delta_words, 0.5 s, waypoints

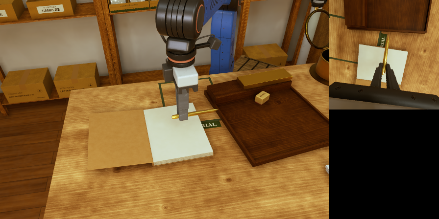R 27 503 567, 1 100 1, 19 0 -98, 13. Camera 587, -3 65 76, 100 4 0

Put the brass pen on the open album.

R left 52 down 47 near 18 tipaway 0 close 12
